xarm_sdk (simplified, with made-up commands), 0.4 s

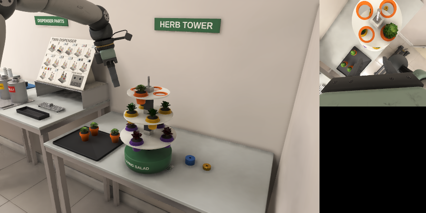R 568 64 351, 15 -16 -98, -70 -72 1, 58. Base. Camera -58 -470 560, 82 45 -35, 49 -87 2
arm.set_servo_cartesian([568.2, 64.0, 351.1, 179.3, -12.6, -44.2])
arm.set_gripper_position(452)
base.move(0.0, 0.0, 0.0)

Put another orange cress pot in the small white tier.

arm.set_servo_cartesian([569.8, 162.5, 284.3, 179.4, -12.4, -41.9])
base.move(0.0, -0.2, 0.0)
